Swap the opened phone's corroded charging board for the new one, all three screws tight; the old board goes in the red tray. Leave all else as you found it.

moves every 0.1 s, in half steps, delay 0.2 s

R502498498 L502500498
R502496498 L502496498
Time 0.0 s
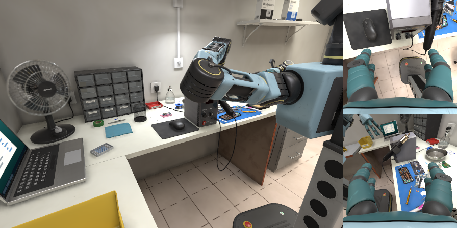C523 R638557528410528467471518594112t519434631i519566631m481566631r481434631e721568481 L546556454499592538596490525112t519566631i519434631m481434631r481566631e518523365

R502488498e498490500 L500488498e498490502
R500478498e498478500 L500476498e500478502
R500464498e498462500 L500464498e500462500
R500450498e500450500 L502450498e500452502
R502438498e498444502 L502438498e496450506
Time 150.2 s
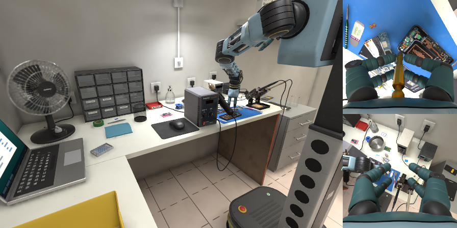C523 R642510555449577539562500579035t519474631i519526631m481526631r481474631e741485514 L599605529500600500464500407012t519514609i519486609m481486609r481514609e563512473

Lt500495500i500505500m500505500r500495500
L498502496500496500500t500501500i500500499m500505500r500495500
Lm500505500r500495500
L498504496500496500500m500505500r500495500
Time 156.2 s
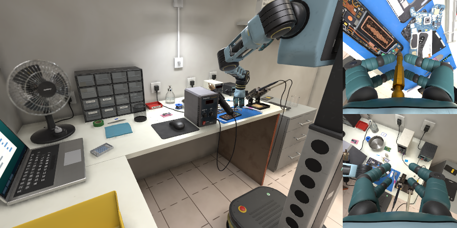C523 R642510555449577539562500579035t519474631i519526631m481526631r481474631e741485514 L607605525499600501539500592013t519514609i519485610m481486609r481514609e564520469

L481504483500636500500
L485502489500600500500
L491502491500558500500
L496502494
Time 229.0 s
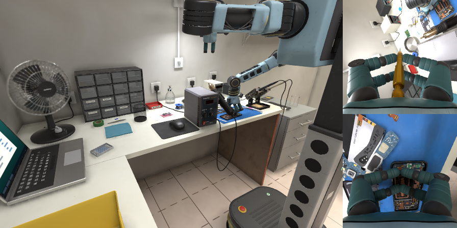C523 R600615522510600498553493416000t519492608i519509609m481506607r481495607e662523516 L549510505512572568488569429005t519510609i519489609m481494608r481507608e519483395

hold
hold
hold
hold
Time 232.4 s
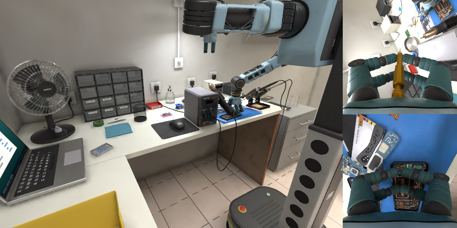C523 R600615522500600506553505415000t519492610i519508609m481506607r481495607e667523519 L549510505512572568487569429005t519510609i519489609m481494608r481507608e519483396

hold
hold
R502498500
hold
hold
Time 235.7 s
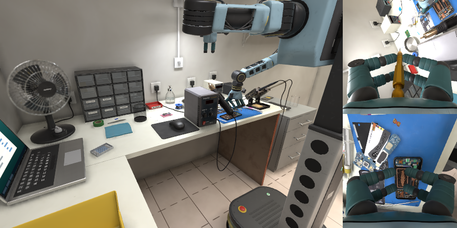C523 R600604522500600506553505415013t519486609i519515610m481514609r481486609e670519523 L549510505513572568488569429005t519510609i519489609m481494608r481507608e519483395

hold
R502456500
R504414500500502500500
R512380507498510504500
R523370515497522508500
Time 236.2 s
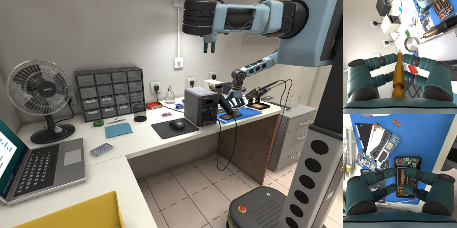C523 R600601522500600506553505415013t519486609i519515609m481514609r481486609e671517525 L549510505512572568488569429005t519510609i519489609m481494608r481507608e519483395

R538372528495538514500
R551376539493554518500e594452534
R561382544491564523500e608454527
R565384548490568525500
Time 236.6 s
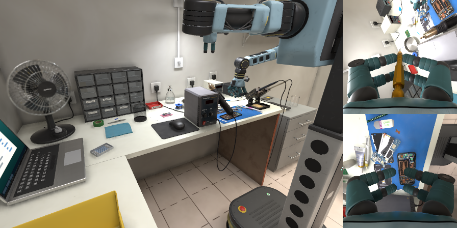C523 R602584524497600505545506411012t519486609i519515609m481514609r481486609e679512529 L549510505513572568488569429005t519510609i519489609m481494608r481507608e519483395

R567384548492570527500
R567384548494570526500
R567386548498570526500
R567386548500570528500
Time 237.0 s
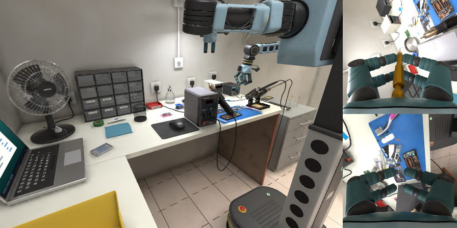C523 R613563532483598505505505400012t519486609i519515609m481514609r481486609e701503533 L549510505513572568488569429005t519510609i519489609m481494608r481507608e519483395

R567386548504570528500
R567386548506570528500
R565386546510570525500
R565386546512570523500
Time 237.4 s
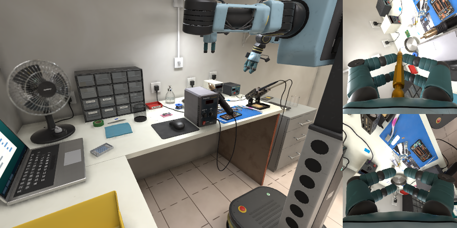C523 R623545540471595514467504406012t519486609i519515609m481514609r481486609e717497530 L550510505513572568487569429005t519510609i519489609m481494608r481507608e519483395

R563384544514572523500
R563384544516572523500
R563384546517572521500
R561392544519568519500e527460486
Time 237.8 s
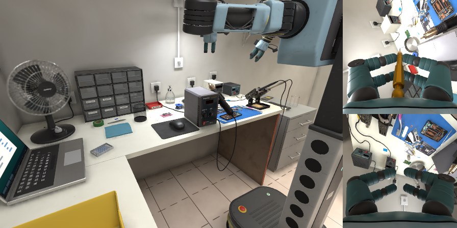C523 R632527548468589532434502425012t519486609i519515609m481514609r481486609e726491526 L550510505513572568487569429005t519510609i519489609m481494608r481507608e519483395

R544420531515550515500e517472491
hold
R510480505
hold
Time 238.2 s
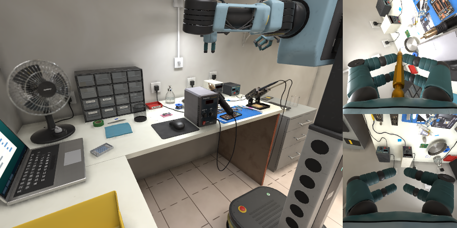C523 R641512554473583549413500451012t519486609i519515609m481514609r481486609e730486524 L550510505512572568487569429005t519510609i519489609m481494608r481507608e519482395

hold
hold
L537522508482504505500
R502500498 L571546517465508510500
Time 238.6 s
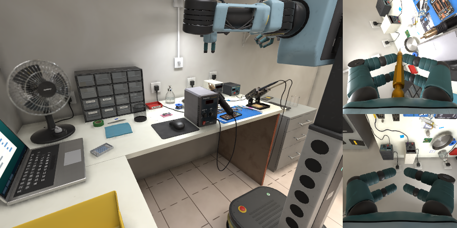C523 R642510555473582551411500454012t519486609i519515609m481514609r481486609e730486524 L550510505512572568487569429005t519510609i519489609m481494608r481507608e519483395

L600566526451512513500
L608576531447512515500
L608582529449512515500
L604588525453512515500
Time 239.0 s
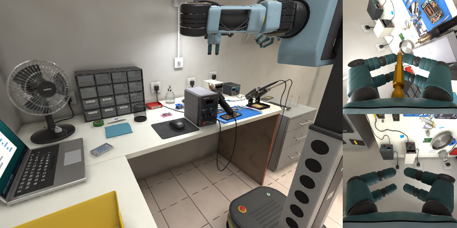C523 R641510555473582551411500454012t519486609i519515609m481514609r481486609e730486524 L560517507512584554481555419005t519510609i519489609m481494608r481507608e517484416

R502498496500500500500 L597596520459510513500
L592602520463510510500e549524631
L587606518467508510500
L586608520468508508500
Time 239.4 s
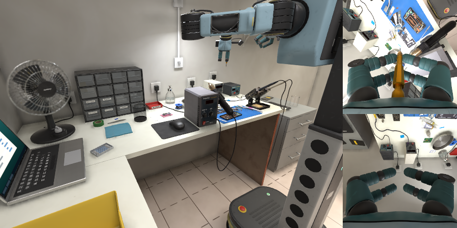C523 R642510555473582551411500454012t519486609i519515609m481514609r481486609e730486524 L576532511507595530473530409005t519510609i519489609m481494608r481507608e522488441

R502498498 L581608519470508508500
L577608517472508508500
L567608514476506508500
L555608510482504505500
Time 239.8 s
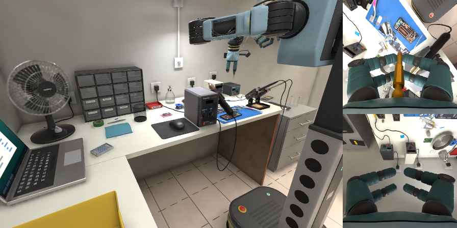C523 R642510555474582551411500454012t519486609i519515609m481514609r481486609e730486524 L587548514504599513468514406005t519510609i519489609m481494608r481507608e530492454

L541606509488502503500
L528604506
L520602503
L516602501
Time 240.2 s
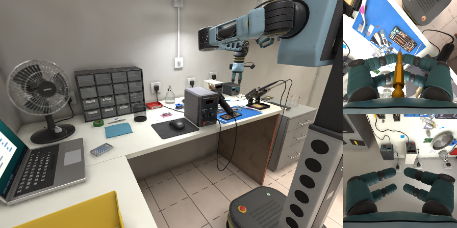C523 R642510555474582551411500454012t519486609i519515609m481514609r481486609e730486524 L598567516500600500465500406005t519510609i519489609m481494608r481507608e543501465

L514600501
L512600501
L512600501
L510596501
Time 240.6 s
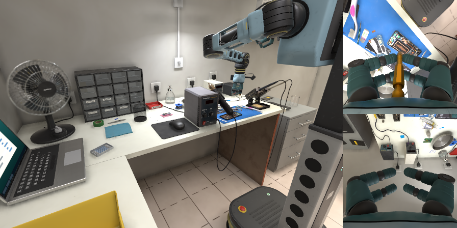C523 R642510555473582551411500454012t519486609i519515609m481514609r481486609e730486524 L601581517499600499465499406005t519510609i519489609m481494608r481507608e547507466

L506570500
hold
L498514498
hold
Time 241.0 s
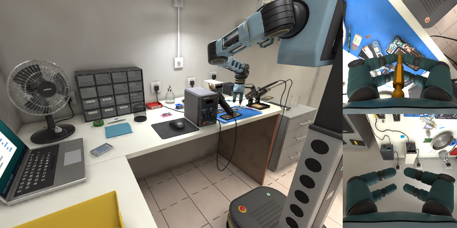C523 R642510555473582551411500454012t519486609i519515609m481514609r481486609e730486524 L603597518500600499465499406005t519510609i519489609m481494608r481507608e553514467

hold
hold
hold
hold
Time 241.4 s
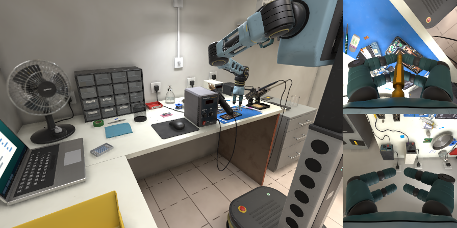C523 R642510555473582551411500454012t519486609i519515609m481514609r481486609e730486524 L603598518500600500465500406005t519510609i519489609m481494608r481507608e553514467

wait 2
L498510498i500506496m500503498r500497498
L500522498
L508528499
L516528505
L522522507
